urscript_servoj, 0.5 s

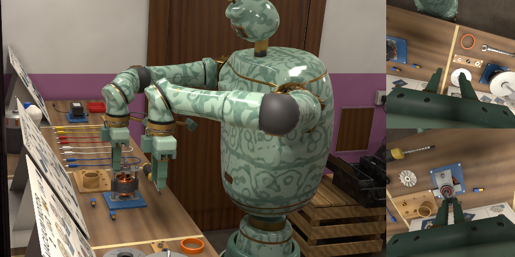R joints 94 9 -84 81 122 -116 110, 514 -2 117, 0 -1 -100, 1 100 -1, 12. L joints 119 53 -106 113 132 -103 90, 462 246 170, 0 1 -100, 0 100 1, 41. Torso joints 278. Base. Camera 826 1400 682, -34 -89 -30, -94 34 7
servoj([1.6436, 0.1599, -1.4642, 1.4155, 2.1248, -2.0233, 1.9255]) # right
rq_move(226) # right
servoj([2.0822, 0.9179, -1.8547, 1.9643, 2.3121, -1.7993, 1.5720]) # left
rq_move(161) # left
set_torso([0.278])
set_base([0.000, 0.000, 0.0000])

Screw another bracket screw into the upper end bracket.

servoj([1.6284, 0.1318, -1.4323, 1.3368, 2.1112, -2.0429, 1.8810]) # right
servoj([2.0830, 0.9208, -1.8544, 1.9662, 2.3121, -1.7996, 1.5715]) # left
set_base([0.000, 0.001, 0.0012])
